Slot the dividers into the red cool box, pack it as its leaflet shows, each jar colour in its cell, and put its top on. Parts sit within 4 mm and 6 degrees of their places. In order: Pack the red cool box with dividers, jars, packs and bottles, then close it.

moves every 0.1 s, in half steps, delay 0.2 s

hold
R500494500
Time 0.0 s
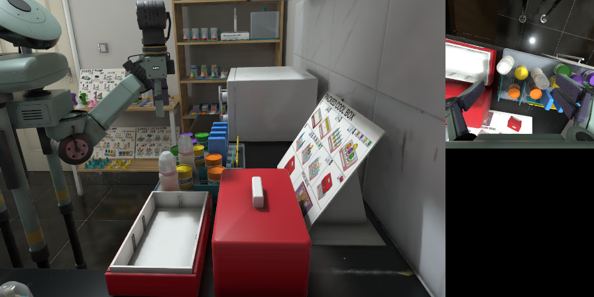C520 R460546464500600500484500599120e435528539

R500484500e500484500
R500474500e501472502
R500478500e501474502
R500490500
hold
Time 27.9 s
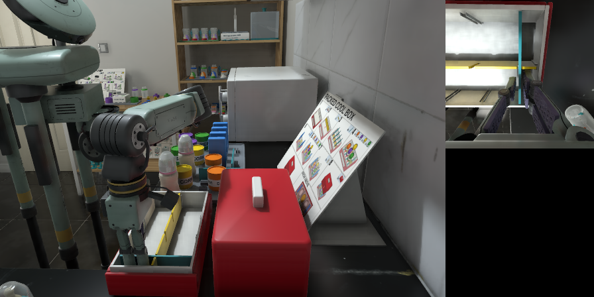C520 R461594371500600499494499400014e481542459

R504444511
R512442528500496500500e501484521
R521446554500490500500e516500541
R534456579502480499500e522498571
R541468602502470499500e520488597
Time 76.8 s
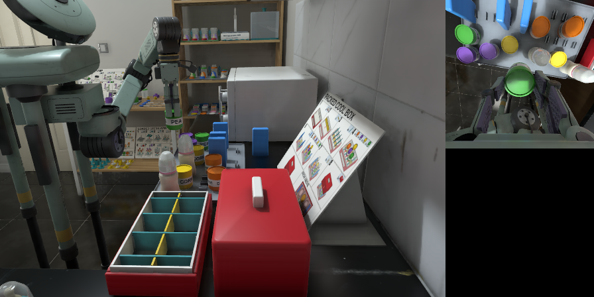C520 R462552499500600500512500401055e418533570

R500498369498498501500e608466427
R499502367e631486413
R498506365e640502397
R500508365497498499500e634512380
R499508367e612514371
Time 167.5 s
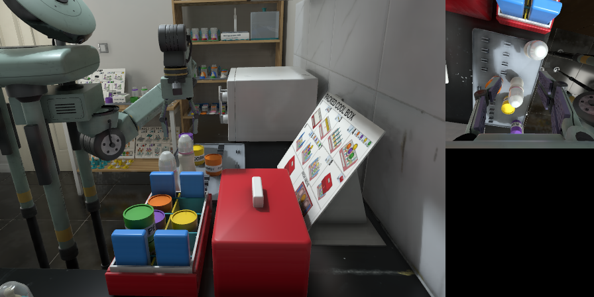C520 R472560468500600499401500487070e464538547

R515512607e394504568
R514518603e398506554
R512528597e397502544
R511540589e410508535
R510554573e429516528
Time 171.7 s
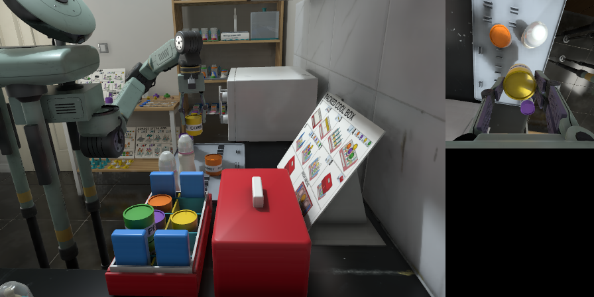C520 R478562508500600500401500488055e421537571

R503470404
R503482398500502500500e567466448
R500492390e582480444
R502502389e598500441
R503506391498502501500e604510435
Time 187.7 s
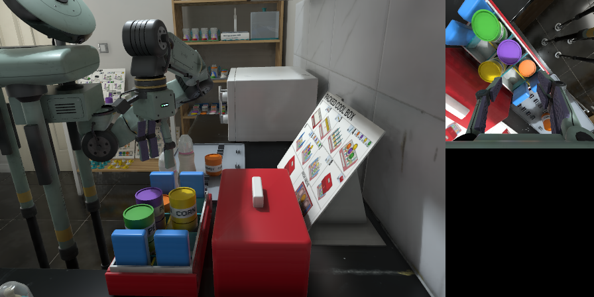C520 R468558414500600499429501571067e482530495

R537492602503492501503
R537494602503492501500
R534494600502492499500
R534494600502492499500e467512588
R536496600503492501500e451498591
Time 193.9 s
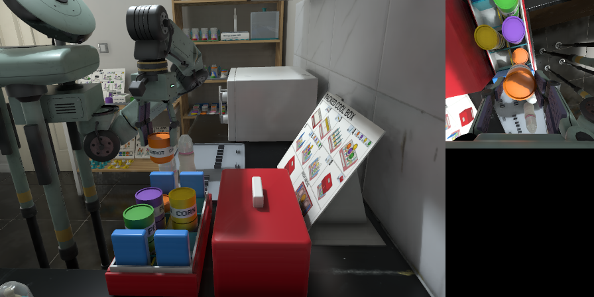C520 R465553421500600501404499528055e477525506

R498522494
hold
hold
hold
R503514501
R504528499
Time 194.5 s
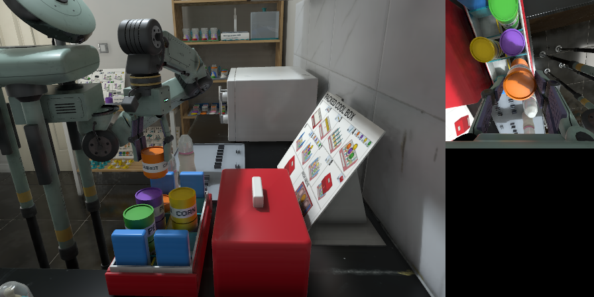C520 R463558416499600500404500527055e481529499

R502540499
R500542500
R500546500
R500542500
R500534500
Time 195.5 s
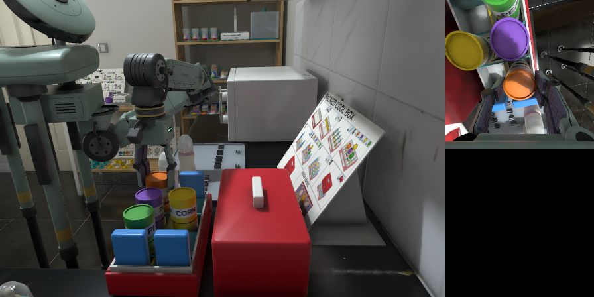C520 R463575416499600500404499527055e484536501

hold
R500502500500500500512
hold
hold
hold
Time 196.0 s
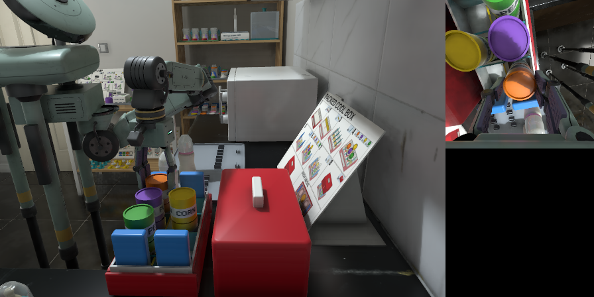C520 R463576416500600500404500527057e485536501

R500490500
R500474500
R500456506
R498442513
R500434532500498500500
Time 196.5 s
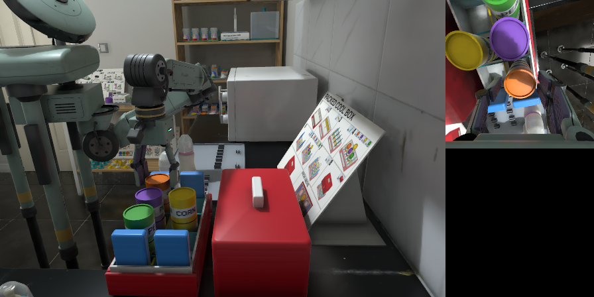C520 R464573416499600500404500527067e484535501

R500438555500494500500
R500450574500490500497
R500460587502488499500
R499470591502486499497
R499484589502486499500
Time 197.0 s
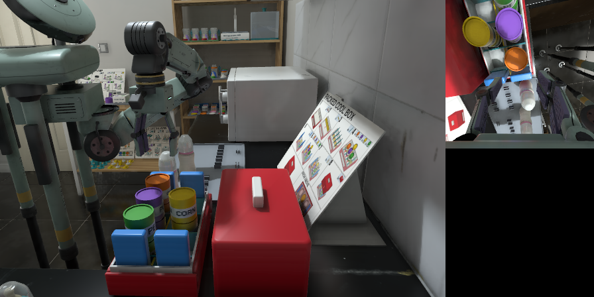C520 R463558427500600499403500523065e480530510

R500502580503490501500
R500522561503494501500
R500534536
R499536515e506528517
R499526504
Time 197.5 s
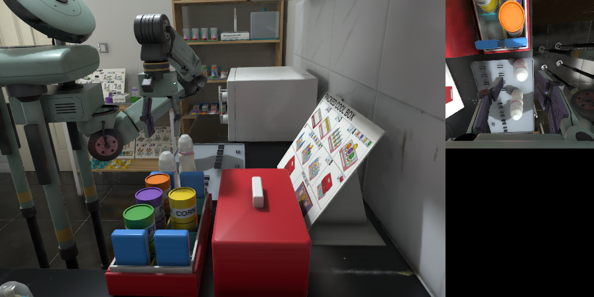C520 R463555449500600499401500514063e475534529

R500512500
hold
hold
R500516500
R499534498
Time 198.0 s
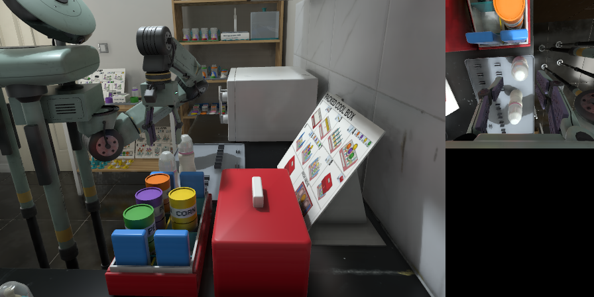C520 R463561451500600500401500513063e475538532

R499546498
R499552498
R500552500e494510519
R498546501e483494525
R498532501e488494519
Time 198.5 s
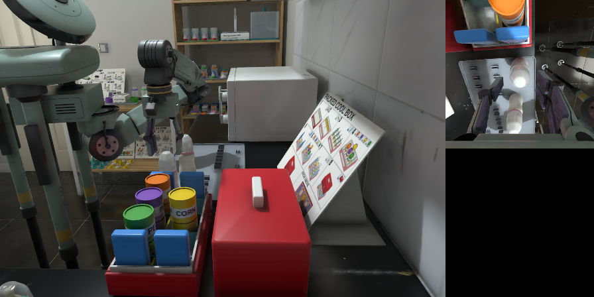C520 R463570450500600500401500513063e477542533

R500524500
hold
R500504500
hold
R500500500500500500475
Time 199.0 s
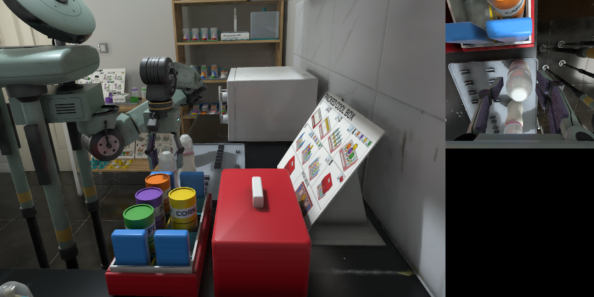C520 R463579450500600500401500513063e475542536

hold
hold
hold
hold
hold
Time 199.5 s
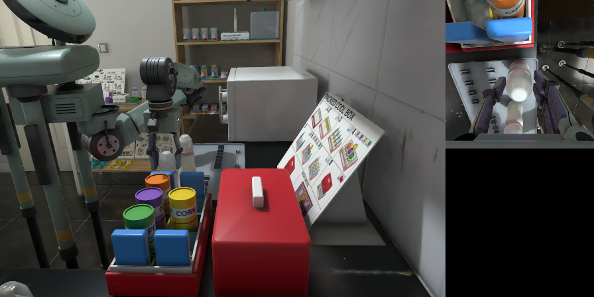C520 R463579450500600500401500513049e475542537

hold
hold
hold
hold
R500482500
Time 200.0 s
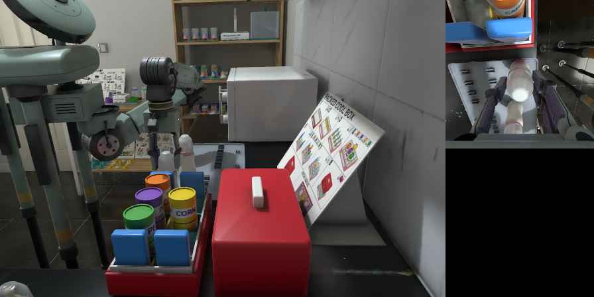C520 R463579450500600500401500513047e475542537

R500458500
R500432500
R500414500
R501410497
R501416491
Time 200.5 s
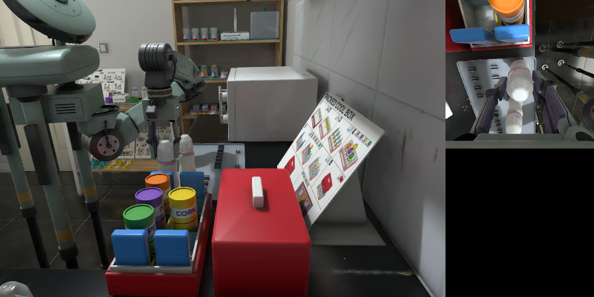C520 R463568451500600500401500513047e474538535

R505428473500498500500
R510440454
R515452432500498500500
R519460413
R521472402499496498500e519480401
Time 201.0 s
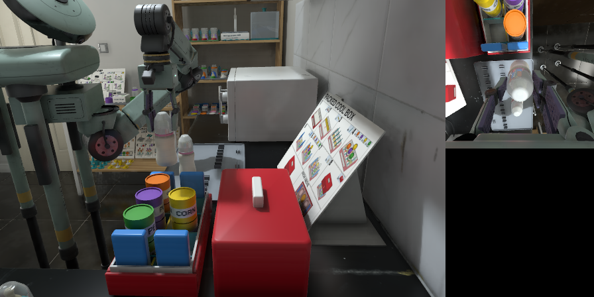C520 R464548443499600500401499512047e471527526

R523482399e530500395
R524488397497496499500e524506392
R523492399497494499500e515506396
R522496397497494499500e507508396
R522500397497496499500e500506401
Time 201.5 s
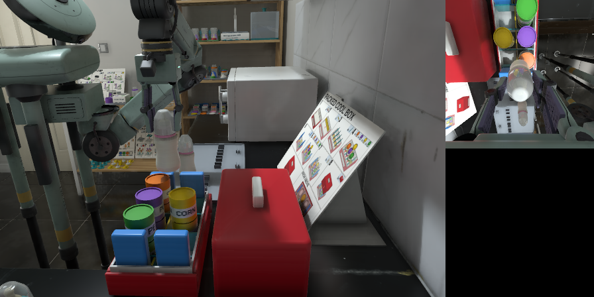C520 R470542417499600501400499509047e476522499

R523504395497496499500e491506400
R524508397497496499500
R523512406497496499500
R520516415499496498500
R513522445
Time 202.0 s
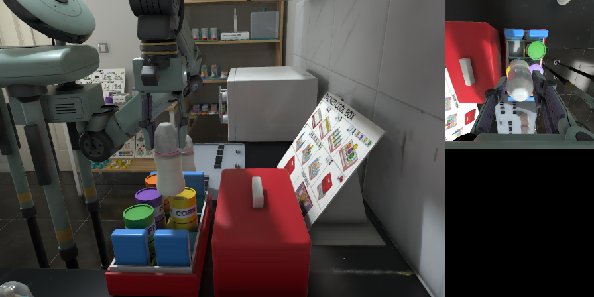C520 R476542392499600500400499505047e475524471

R505526473
R503518490
hold
hold
hold
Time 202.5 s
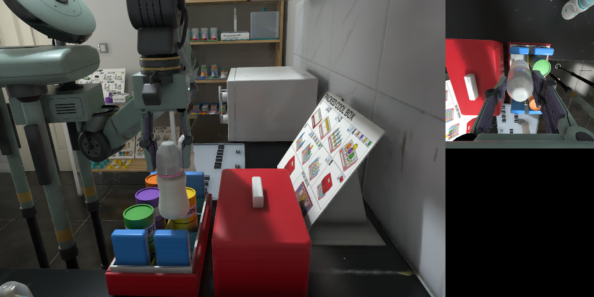C520 R479547379500600500400500504047e472526459

R502518499
R502538499
R502550499
R500554500
R500556500
R500556500
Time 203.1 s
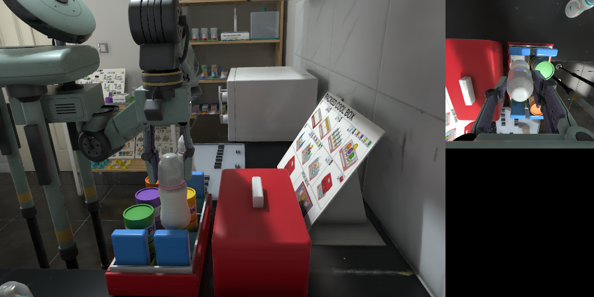C520 R479554379500600500400500504047e475529461

R500556500
R500554500
R500546500
R500536500
R500526500
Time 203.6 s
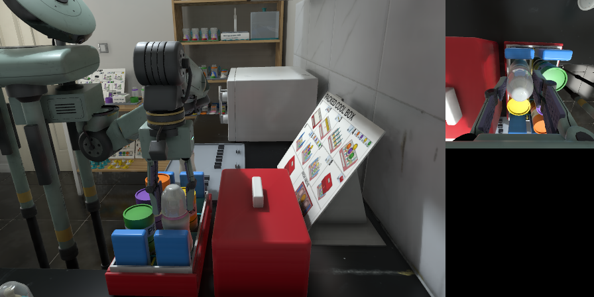C520 R479569379500600500400500504047e480536465

R501518502
R498510501
hold
R500500500
hold
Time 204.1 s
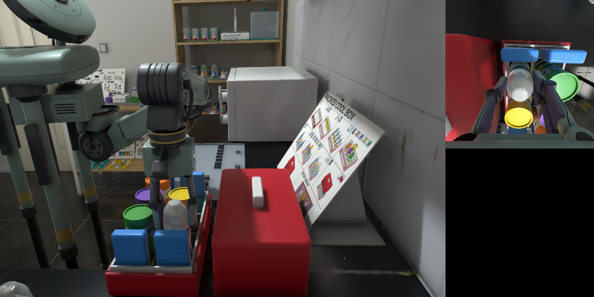C520 R479576379500600500400500504047e482538466

R500500500500500500510
R500500500500500500507
hold
hold
R500498500
R500480500
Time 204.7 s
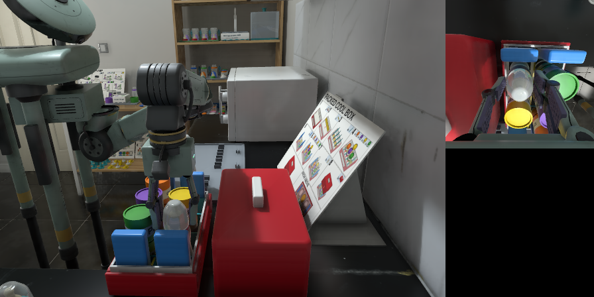C520 R479576379500600500400500504054e482539466

R500458500
R501436502
R500426506
R496428527500498500500
R497438552500492500500
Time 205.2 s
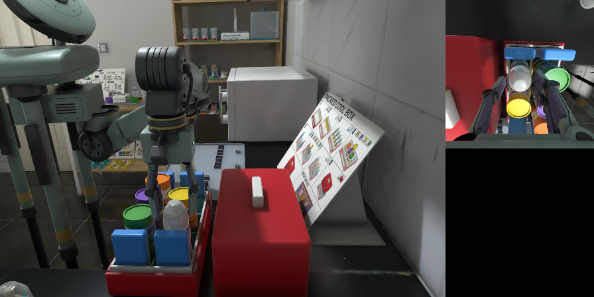C520 R479568379500600500400500503054e480535465

R497450584500482500500
R495462608500474500503
R493474621502464499500
R491482628503458501504
R491490628503452501500e504510617
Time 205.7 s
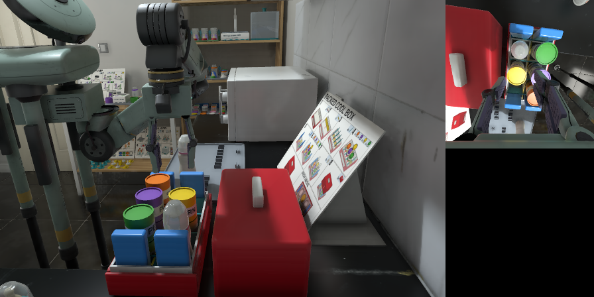C520 R478553396500600499400500492054e479527479

R491494628501450502500e499518614
R493496629501448502500e480508621
R492494630503446503500
R492494632503446503500
R492496630503448501504
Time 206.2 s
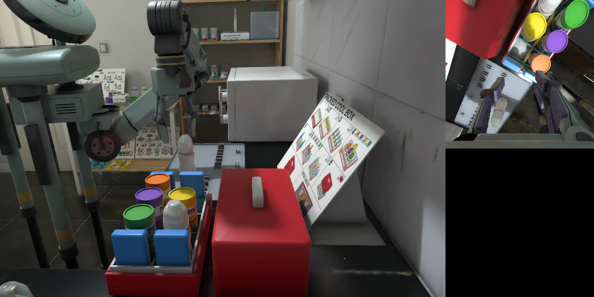C520 R476549430501600498413500450058e477527513

R491498628503452501500
R492502630501454502500
R494510625501462502500
R493522616503468501500e427534590
R494536593503478501500e428530575
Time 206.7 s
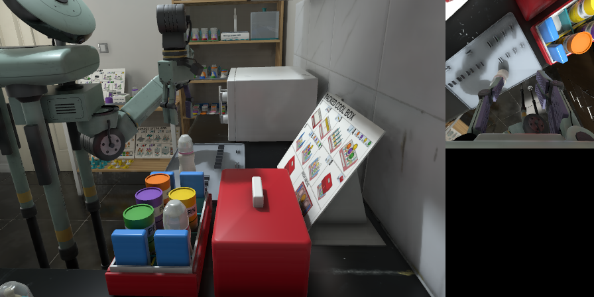C520 R473549465501600499445499416062e461530544

R495546565503488501500e433518557
R498548537e453514537
R499538515501498502500
R501522504
hold
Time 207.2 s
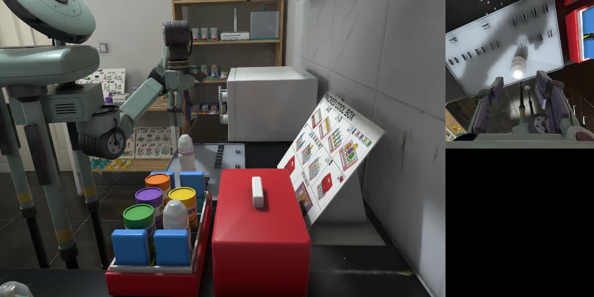C520 R472558486500600500461500408062e444537563

hold
hold
R502516499
R502534499
R500546500e491514511
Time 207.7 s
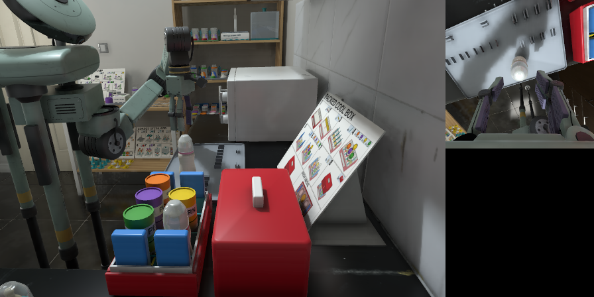C520 R472561487500600500461500408062e443538564

R500554500e473498513
R500552500e477500512
R498544501e491510510
R500534500
R500524500
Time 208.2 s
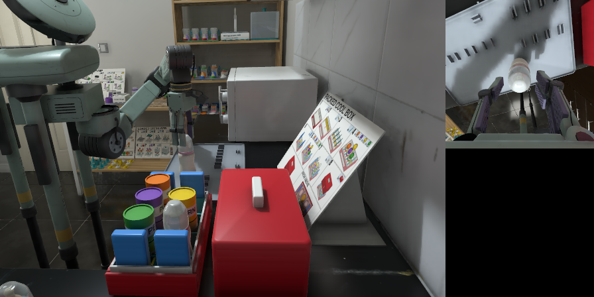C520 R472574487500600500461500408062e440540566

R499512498
R500504500
hold
R500500500500500500476
hold
hold
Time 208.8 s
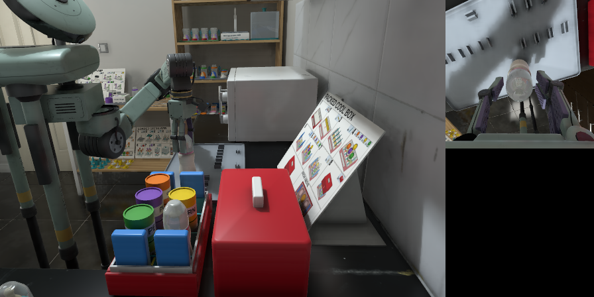C520 R472579487500600500461500408062e440543568

hold
hold
hold
hold
hold
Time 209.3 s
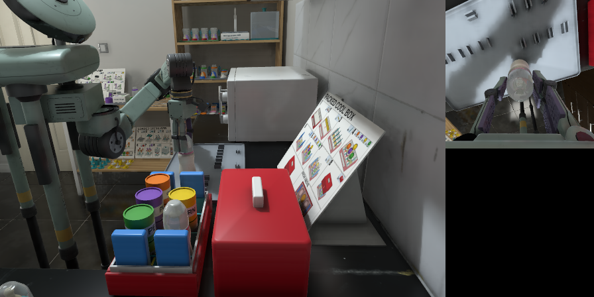C520 R472579487500600500461500408047e440543568

hold
hold
R500480500
R501458497
R502438489
R503426478500496500500
